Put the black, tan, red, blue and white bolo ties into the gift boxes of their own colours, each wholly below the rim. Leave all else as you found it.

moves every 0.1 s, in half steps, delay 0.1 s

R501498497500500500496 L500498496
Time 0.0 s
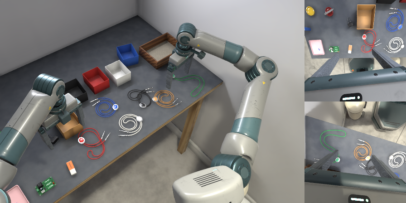C552 R543738466500600500433500426128e621690437 L433722377500600500567500574128e411670295

R498498496500510500500 L489498479
R497502493500526500495 L473498450
R493504488500540500500 L453496417
R490506487500546500496 L439496393
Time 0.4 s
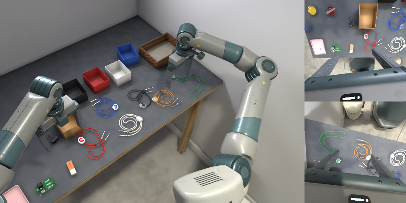C552 R543739466500600500427500431120e621691437 L430722373500600500567500574128e410670293

R490506487500548500500 L429494378e459512383
R491506489500550500496 L426494372e465512376
R493506488500550500500 L432494381
R493506488500550500496 L443496396
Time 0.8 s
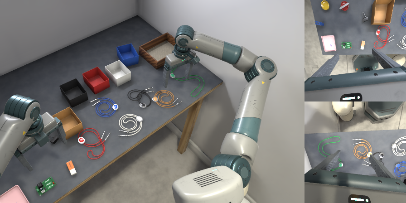C552 R541740464500600500411500454112e620690437 L418722354500600500567500574128e403672274

R493508488500550500500 L459498426
R491508489500550500496e494492500 L478498457
R491508489500550500500
R491506489500550500496
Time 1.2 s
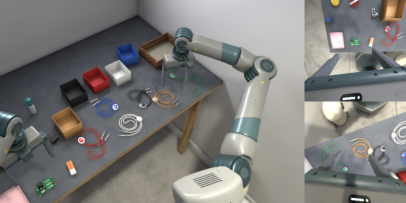C552 R540742462500600500402500481104e620690438 L412721343500600500567500574128e400674261

R493506488500548500500
R493506488500548500497
R492506486502550499500
R490506487502550499496
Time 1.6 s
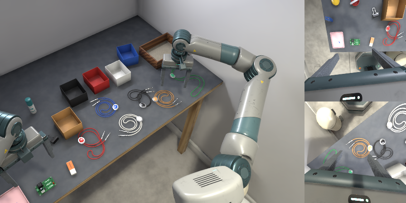C552 R539743461500600499400500509097e619690438 L412721342500600500567500574128e400674261

R490506487500550500500
R491508489501550502496e494492500
R491508489501550502500
R493506488501550502496
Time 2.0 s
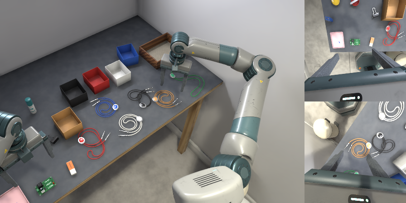C552 R537745459500600500407500537089e618689438 L412721342500600500567500574128e400674261

R492506486500548500500
R492506486500548500496
R490506487500550500500
R491506489500550500496
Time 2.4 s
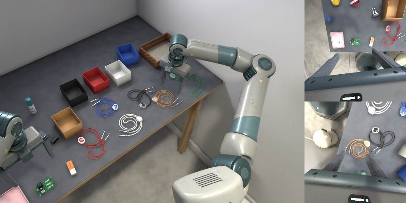C552 R536746458500600500421500561082e618689438 L412721342500600500567500574128e400674261

R491506489500550500500
R493506488500550500496e494492500
R493506488500550500500e494492500
R493506488501550502496e491488499
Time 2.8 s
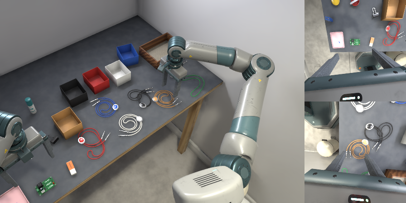C552 R534747456500600500442500581074e617688438 L412721343500600500567500574128e400674261

R491506489500550500500e492492501
R491506489500548500496e490494502
R491508489500548500500e490494502
R490508487500550500496
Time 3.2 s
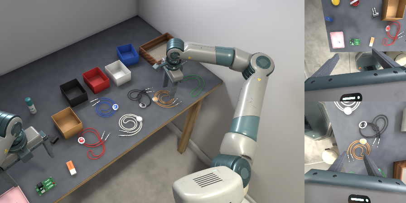C552 R533749455500600500466500594066e616687438 L412721342500600500567500574128e400674261

R492506486501550502500
R493506488501550502496
R493506488500550500500
R491508489500550500497
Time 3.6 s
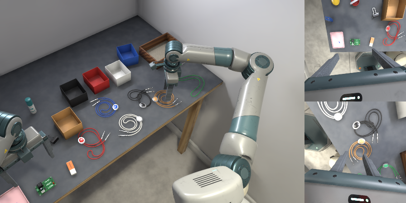C552 R531750453500600500494500600058e615686438 L412721342500600500567500574128e400674261

R491506489500550500500
R491506489500550500500
R494504490500540500500e490510506
hold
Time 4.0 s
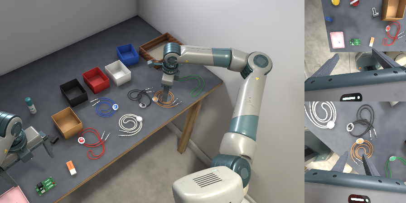C552 R530752452500600500523500597055e614686439 L412721342500600500567500574128e400674261

hold
hold
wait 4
R500496496 L500498494
hold
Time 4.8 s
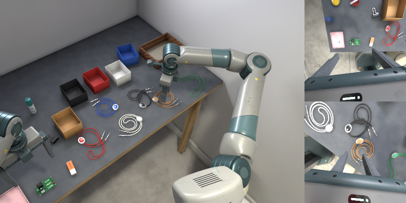C552 R529752451500600500529500596055e614688439 L412721342500600500567500574128e400674261

hold
hold
hold
R505522496500498500500
R507546495500496500500
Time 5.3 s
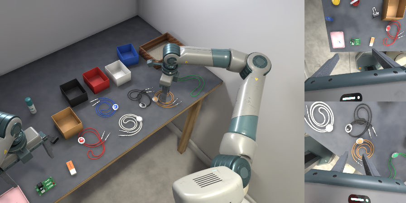C552 R529752451500600500529500596055e614687439 L412721342500600500567500574128e400674260

R509568494500494500500
R507576497500494500500
R505570496
R503558497
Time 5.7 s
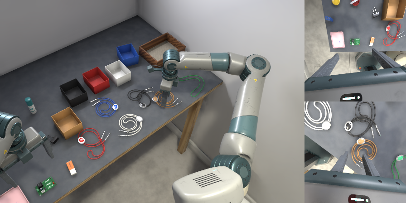C552 R530761450500600500527500596055e615692440 L412721342500600500567500574128e400674260

R501536497
hold
L501498497
R501506497500500500460
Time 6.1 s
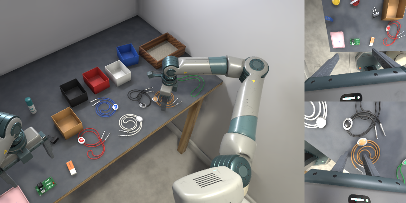C552 R531768450500600500526500597055e615694441 L412721342500600500567500574128e400674260

R501506497500500500460
R501506497500500500477
hold
hold
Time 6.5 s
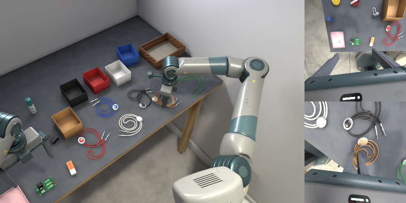C552 R531768450500600500526500597014e615694440 L412721342500600500567500574128e400674260

hold
R500476500500500500497e499486498
R500446500e498478496
R497408497e493464494
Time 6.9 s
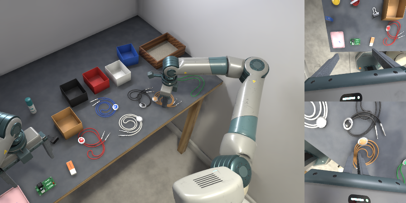C552 R531768450500600500526500597014e615694440 L412721342500600500567500574128e400675260

R491384493e486452493
R471376486502504499500
R449378482502510499500
R425388474500516500500
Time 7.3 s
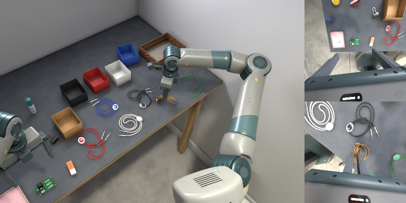C552 R529752450500600500526500596014e614688439 L412721342500600500567500574128e400674260

R407396469500520500500
R395406465500520500500e389418491
R387412462500520500500e382418485
R380422460500522500500
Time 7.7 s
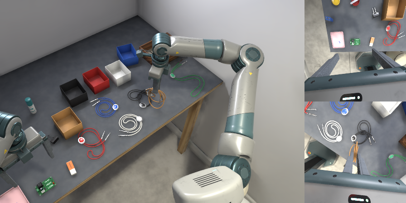C552 R515735446500600500536500593014e600675439 L412721342500600500567500574128e400674260

R375436458500522500500
R370454456500522500500
R365472455501522502500
R363486454501522502500e362470468
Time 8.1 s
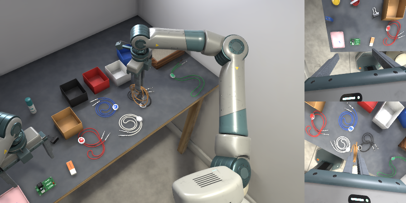C552 R495724440501600500547500588014e579664436 L412721342500600500567500574128e400674260

R361494455501522502500e359478462
R359498456501522502500e357484457
R361500455501522502500
R361502455501520502500
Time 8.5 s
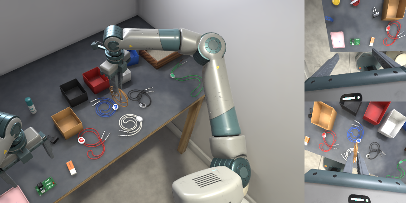C552 R472722434501600500558500582014e557660431 L412721342500600500567500574128e400674260

R361502455501520502500
R361502455501520502500
R362502457503522501500
R366502457503520501500
